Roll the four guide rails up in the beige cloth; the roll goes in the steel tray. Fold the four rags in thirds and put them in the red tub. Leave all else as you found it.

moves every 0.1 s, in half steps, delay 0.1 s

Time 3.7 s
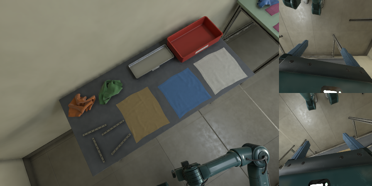C572 R538740220500600500404500471110e608702239 L472753187499600500404499471110e436681124

hold
R500496500 L500496500
R500486500e500486500 L500486500e500486500
R500470500e500470500 L500470500e500470500
R500458500e500458500 L500458500e500458500
R500448500e499452498 L500448500e501454497
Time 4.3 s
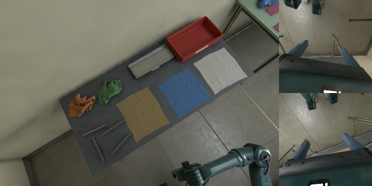C572 R538735220500600500404500471110e608698239 L472749187499600500404499471110e436678124

R500448500e499452498 L500448500e502456499
R500454500e500456500 L500454500e500458500
R500458500e500458500 L500458500e500458500
R500458500e500458500 L500458500e500456500
R500458500e500458500 L500458500e500456500
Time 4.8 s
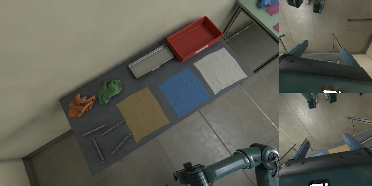C572 R538722220500600500404500471110e608686238 L472736187499600500404499471110e436667123

R500458500e500458500 L500458500e500458500
R500460500e500458500 L500460500e500458500
R500460500e500458500 L500460500e500458500
R500460500e500458500 L500458500e500458500
R500464500e500462500 L500464500e499460503
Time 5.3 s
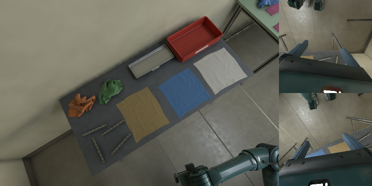C572 R538711220500600500404500471110e608675238 L472725187499600500404499471110e436655123

R500478500e501472502 L500478500e498466504
R500492500
hold
hold
hold
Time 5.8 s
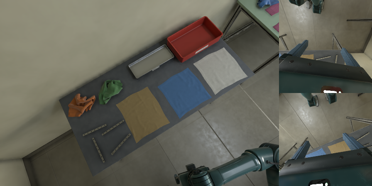C572 R538707220500600500404500471110e608669239 L472721187499600500404499471110e436649124

hold
B501500501
B508499503
B518498508
B531496514
B542495519
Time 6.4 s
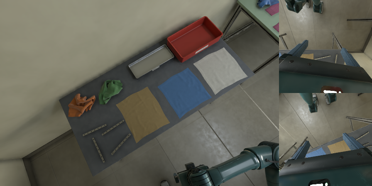C572 R536707222500600501405500470110e606669243 L471721189499600500405499470110e435649126

B551494523
B557494526
B563494529
B566494531
B566494531
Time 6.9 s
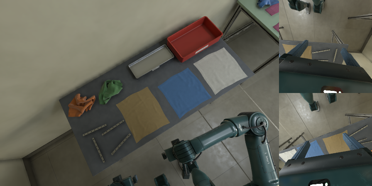C572 R523707247500600501407500462110e591669273 L461721208499600500408499462110e431649142

B566493530
B562494528
B555494525
B548495522
B538496518
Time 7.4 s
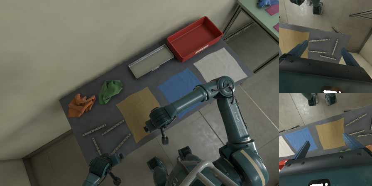C572 R503707275500600500412500452110e569669308 L446721230499600500412499452110e423649160

B527497513
L501498497 B516498507
hold
hold
hold
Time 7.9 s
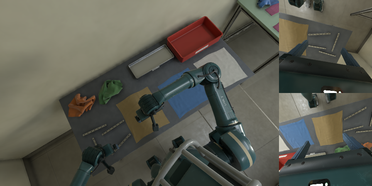C572 R495707286500600500414500449110e559669321 L439721238499600500414499449110e420649167

hold
hold
hold
hold
R507504503500504500496 L496508500500500500494
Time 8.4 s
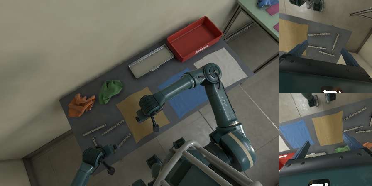C572 R496707285500600500414500449110e559669321 L440721237499600500414499449110e420649167

R513510506500510500492e519494505 L487520501500500500487
R519516512500516500500e528494507 L480530503
R522518512500518500495 L478534502500500500492
R527520514500522500500 L473540502
R531524516500524500496 L469546503500500500494
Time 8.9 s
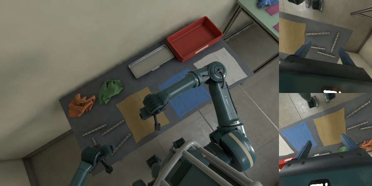C572 R500710287500600500409500459097e564669322 L435727238499600500414499449091e418651168

R535528518500528500500 L467550504
R539530521500530500496 L464554503500502500493
R540530523500532500500 L463556504
R542532523499534498496 L462560503500500500494
R544532525499534498500 L460560504
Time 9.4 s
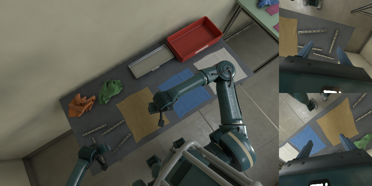C572 R510718293500600500401500486085e575673325 L426742239500600499414500449073e415657171

R545534524500536500496 L461558505501500502493
R548536524500538500500 L463556504
R549538526500538500496 L462556503500500500494
R549536526500538500500 L463554504
R546536526500538500495 L467550504500500500493
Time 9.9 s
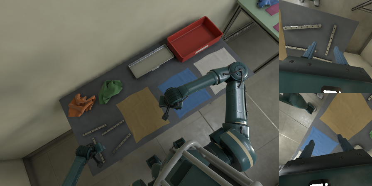C572 R522728299500600500402500519077e591678325 L415757240500600499414500449058e412662177

R549536526500538500500e563510487 L469546503
R549538526500538500496e559514485 L473540502501502502494
R546534526500538500500e553516484 L478532502
R545536524499536498496 L482524502500500500495
R542534523500534500500 L489516502
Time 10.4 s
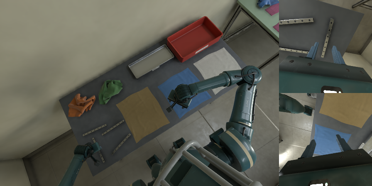C572 R535737306500600500415500552064e607683322 L408768241500600500413500450041e410666182

R541532521500532500496 L494510501
R541528521500532500500
R539528521500530500496
R535526518502526499500
R531524516502524499496
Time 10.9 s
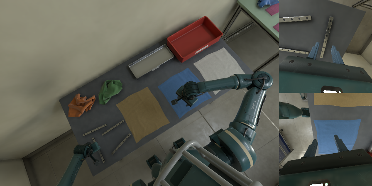C572 R546745312500600500433500574056e620687317 L407770241500600500414500450040e409667184

R526520515500522500500
R522518512500518500496
R518514510500514500500
R514510508500510500497
R508506505500506500500
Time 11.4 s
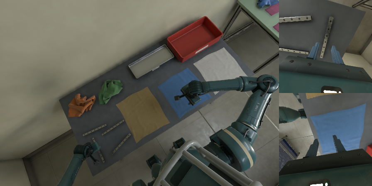C572 R552750315500600500447500585045e626688313 L407770241500600500414500450040e409667184

R503504501500504500500
hold
R500500500
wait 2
L500510500500500500496
L500522500500500500493
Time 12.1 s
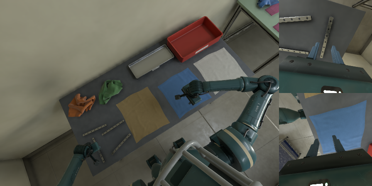C572 R552751315500600500449500586045e627689312 L407770241500600500414500450040e409667184

L500532500
L500536500502500499496
L500536500
L500534500500500500497
L499528503
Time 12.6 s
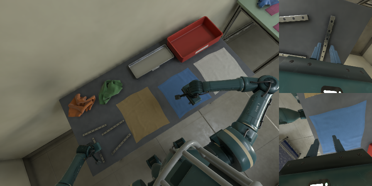C572 R552751315500600500449500586045e627689312 L407778241501600500414501450026e408670188

L501518502e500502519
L500508500e501496509
hold
hold
L500500500500500500474
hold
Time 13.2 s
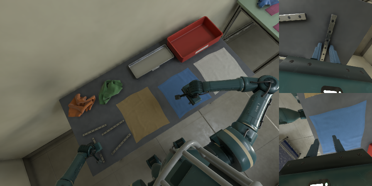C572 R552751315500600500449500586045e627689312 L407782242500600500414500450026e408671192

hold
hold
hold
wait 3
L500492500
L501482502
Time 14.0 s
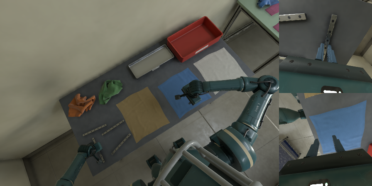C572 R552751315500600500449500586045e627689312 L407782242500600500414500450011e408671192

L504474502500498500500
L504468502500496500500
L503466501500494500500
L504468502500494500500
L508476505500494500500
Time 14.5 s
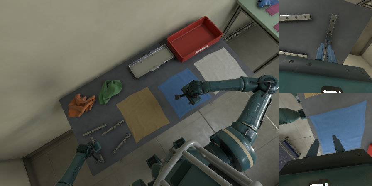C572 R552751315500600500449500586045e627689312 L408775242500600500415500448011e409667189

L509482506500492500500
L518486510500486500500
L527486516500482500500
L537486522500478500500
L546488526500474500500
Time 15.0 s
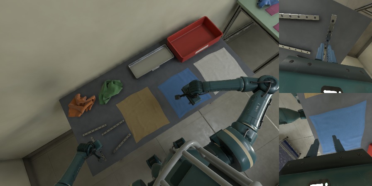C572 R552751315500600500449500586045e627689312 L411770244500600500421500439011e410664189

L551488530500468500500
L557490531499466498500
L561490535499464498500
L565490537500462500500
L566490539500462500500
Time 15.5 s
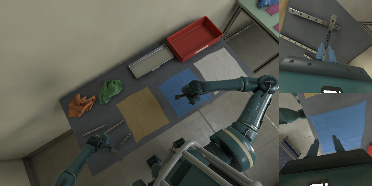C572 R552751315500600500449500586045e627689312 L425768252500600500442500419011e412660201

L568492538500462500500e516496553
L568494538502460499500e512508547
L565496537502462499500e509514541
L560496536500464500500e508518540
L558496533499466498500e511518540
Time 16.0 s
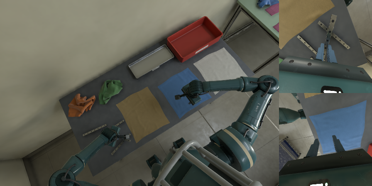C572 R552751315500600500449500586045e627689312 L443766262500600500473500404011e416659215

L555498532501468497500e507524534
L537498522502478499500e500526519
L517498508
L503498501
hold
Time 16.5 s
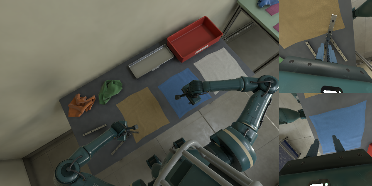C572 R552751316500600500449500586045e627689312 L454766269500600500495500400011e417664222

hold
L497478499
L496456498
L496438498
L494432499
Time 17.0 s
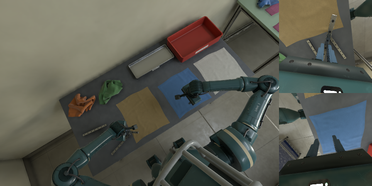C572 R552751315500600500449500586045e627689312 L454760268500600501495501400011e417662220

L494440499
L496456498
L499476498
hold
hold
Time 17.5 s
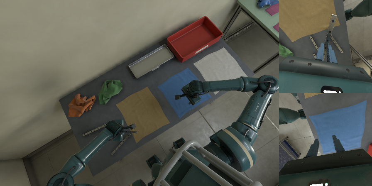C572 R552751315500600500449500586045e627689312 L453748268501600500495500400011e417655213

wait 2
L494498499500498500500
L485494498500496500500
L474490495500494500500
L463488490500490500500
L452484487500486500500
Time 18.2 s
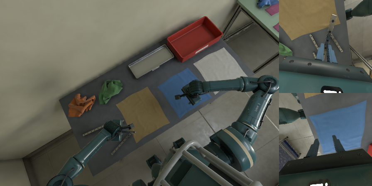C572 R552751315500600500449500586045e627689312 L450747267501600500497500400011e416655211

L442480482498484501500e492492453
L436476476498482501500e496486448
L431474472501480502500e498484440
L428472467501478502500e498490436
L428470462498476501500e497498434
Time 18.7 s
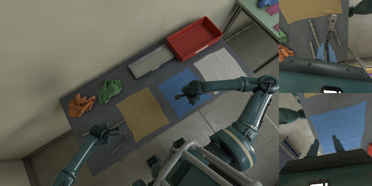C572 R552751316500600500449500586045e627689312 L435742262501600501513501401011e414653197

L431472456498474501500e501498433
L432472450500472500500e505498431
L436474446500472500500e506500430
L441478442498472501500e507506435
L447486441498472501500e508512436
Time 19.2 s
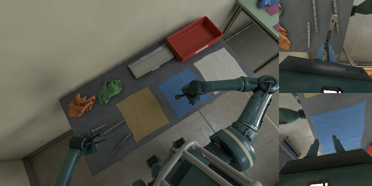C572 R552751315500600500449500586045e627689312 L416735249501600501536501407011e415653179

L454492441498470501500e509518438
L463498440498470501500e510522440
L472506442498472501500
L482514448498474501500e504544446
L494524457498476501500e499566449
